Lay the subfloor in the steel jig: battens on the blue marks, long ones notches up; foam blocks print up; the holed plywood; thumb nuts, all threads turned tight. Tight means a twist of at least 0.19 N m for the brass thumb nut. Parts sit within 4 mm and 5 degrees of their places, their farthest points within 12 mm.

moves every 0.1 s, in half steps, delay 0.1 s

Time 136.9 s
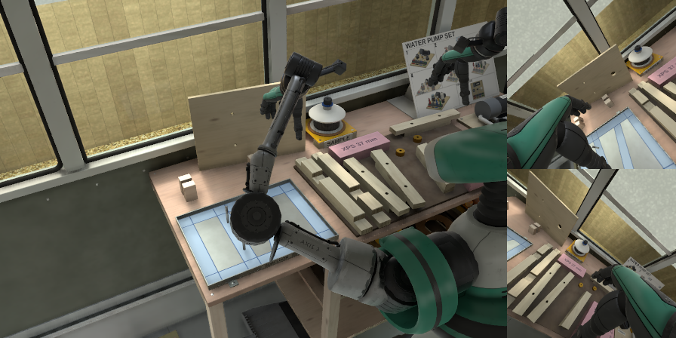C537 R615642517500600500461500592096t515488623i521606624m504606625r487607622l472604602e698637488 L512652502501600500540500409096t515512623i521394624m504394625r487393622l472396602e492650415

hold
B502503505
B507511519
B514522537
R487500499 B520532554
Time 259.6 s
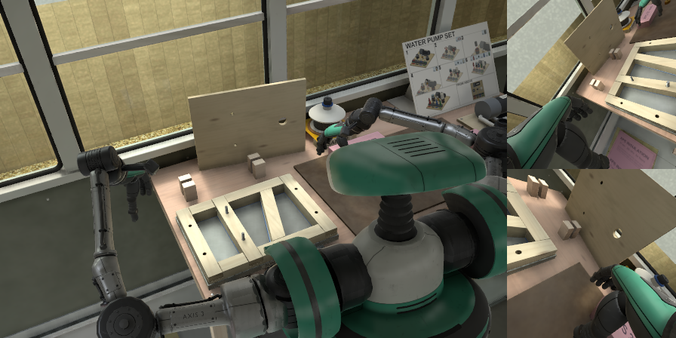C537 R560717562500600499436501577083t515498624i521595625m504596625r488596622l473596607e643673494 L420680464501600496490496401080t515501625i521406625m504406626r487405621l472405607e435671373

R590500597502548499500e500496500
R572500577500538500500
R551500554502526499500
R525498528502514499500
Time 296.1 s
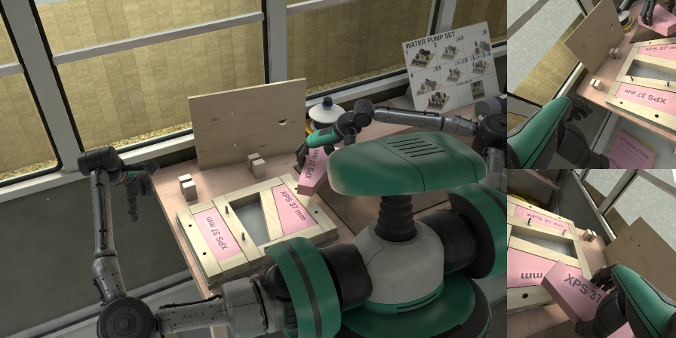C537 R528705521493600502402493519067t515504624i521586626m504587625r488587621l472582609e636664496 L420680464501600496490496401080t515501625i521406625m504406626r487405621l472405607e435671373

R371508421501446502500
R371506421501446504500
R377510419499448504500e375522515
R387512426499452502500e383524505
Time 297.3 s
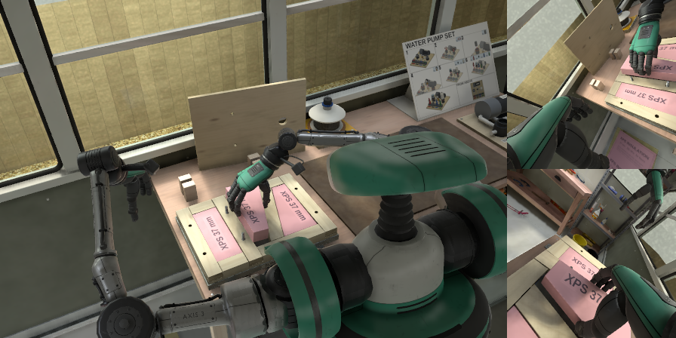C537 R487715495491600497409491459067t516504624i520586625m504586625r487586621l472582609e594673500 L420680465501600496490496401080t515501625i521406625m504406626r487405621l472405607e435671373

hold
R499496498502500493500
R499492498507500488500
R498490494510500483500
R498490492508500479500
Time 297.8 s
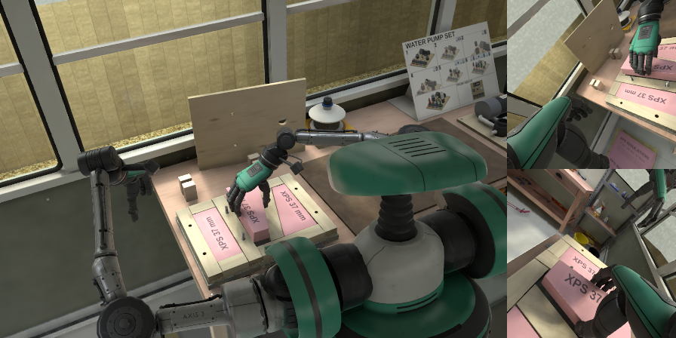C537 R487715494496600500409497458067t516504624i520586625m504586625r487586621l472582609e591670499 L420680465501600496490496401080t515501625i521406625m504406626r487405621l472405607e435671373

R498490492508500479500
R498494494509500481500
R501504496506500486500
R501512496
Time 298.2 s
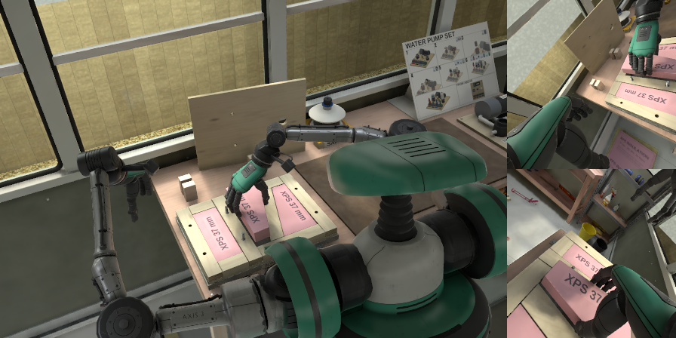C537 R487713493510599505410512459067t516504624i520586625m504586625r487586621l472582609e585666496 L420680464501600496490496401080t515501625i521406625m504406626r487405621l472405607e435671373

R501514496501500498500
R498510494
R498506492501500502500
R500504492497500505500
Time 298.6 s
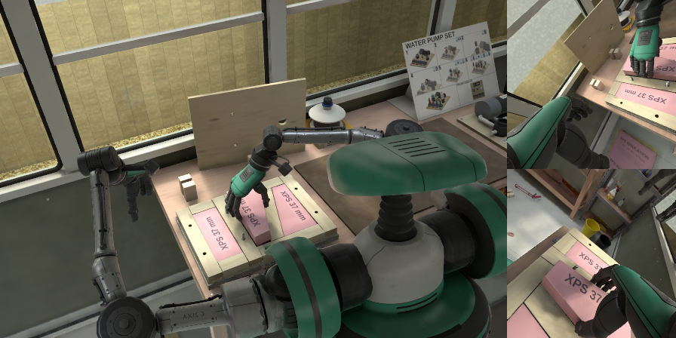C537 R487716493512599506410514459067t516504624i520586625m504586625r487586621l472582609e584666496 L420680465501600496490496401080t515501625i521406625m504406626r487405621l472405607e435671373

R503506497496500509500
R506508500495500512500
R507510502493500512500e524512510
R505512503492500509500
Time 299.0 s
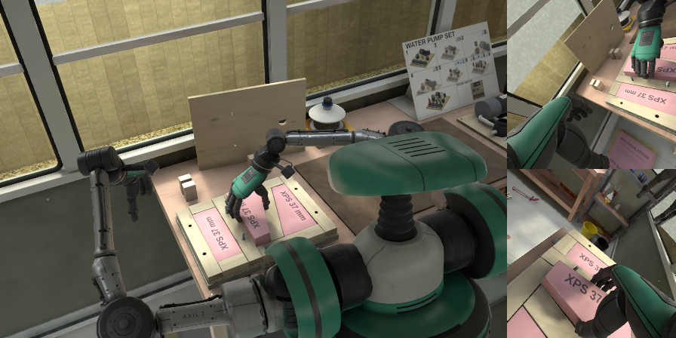C537 R488717492505600503409506458067t515504624i520586625m504586625r487586621l472582609e589669498 L420680465501600496490496401080t515501625i521406625m504406626r487405621l472405607e435671373

R504514505493500504500
R501516504494500500500
R501518504
hold
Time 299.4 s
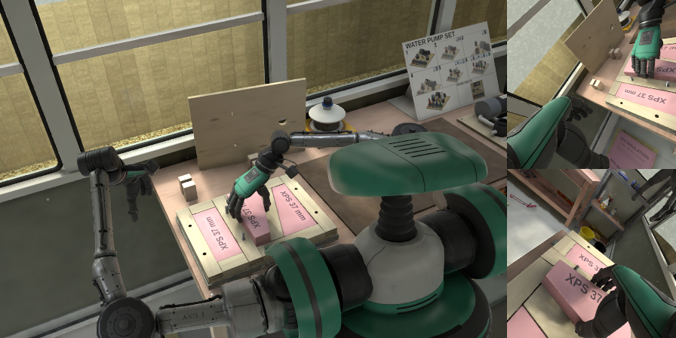C537 R488718492504600499409503458067t515505624i520586625m504586625r487587621l472582609e589671498 L420680464501600496490497401080t515501625i521406625m504406626r487405621l472405607e435671373

R503512503
Rt499522499r501496500
hold
R503508503
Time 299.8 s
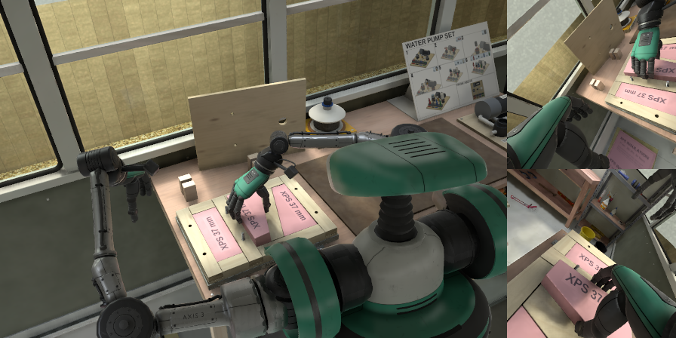C537 R488719492504600499409504458067t516504624i520586625m504586625r488587621l472582609e589671498 L420680464501600496490496401080t515501625i521406625m504406626r487405621l472405607e435671373

R502502501
R500486500
R500478500
R500474500502500501500
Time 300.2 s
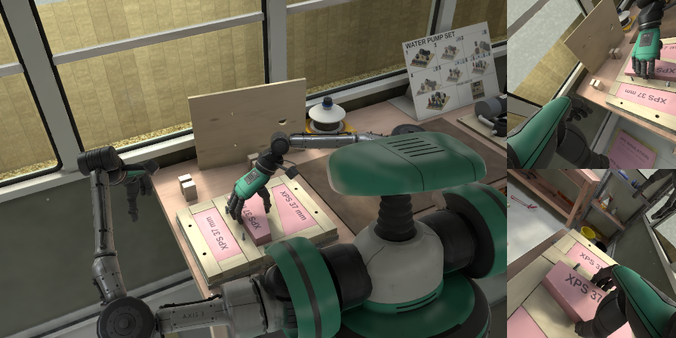C537 R488718493504600499409503458067t515504624i520586625m504586625r488587621l472582609e589671498 L420680464501600496490496401080t515501625i521406625m504406626r487405621l472405607e435671373

R500474500506500500500
R500478500508500500500
R500484500508500500500
R500490500
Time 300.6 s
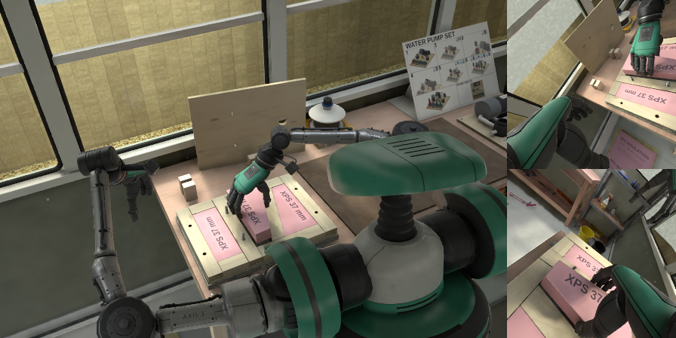C537 R488714493504600504409505459067t515504624i520586625m504586625r488587621l472582609e589668498 L420680464501600496490496401080t515501625i521406625m504406626r487405621l472405607e435671373

hold
R500498500502500499500
hold
hold
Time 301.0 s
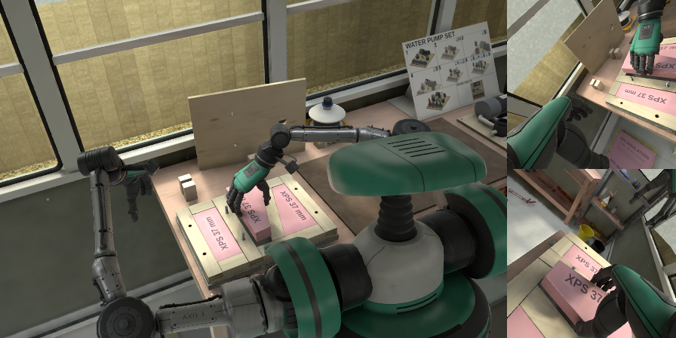C537 R488713493504600505409506459067t515504624i520586625m504586625r488587621l472582609e589667498 L420680465501600496490496401080t515501625i521406625m504406626r487405621l472405607e435671373

R499502498499500498500
R499508498500502494500
R499514498
R499516498
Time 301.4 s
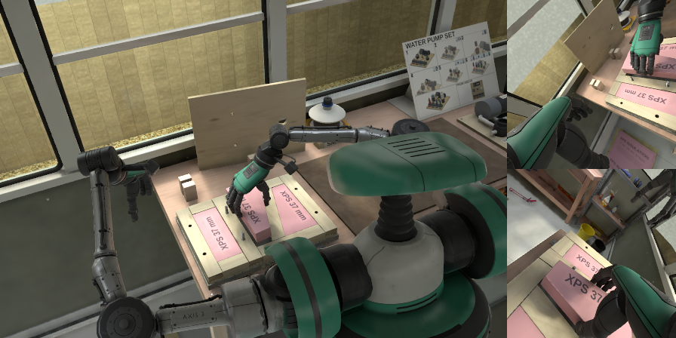C537 R488715493507600505409508459067t515504624i520586625m504586625r488587621l472582609e588667498 L420680464501600496490496401080t515501625i521406625m504406626r487405621l472405607e435671373

R499512496
R498506492
R500504492499500502500
R500504494498500507500
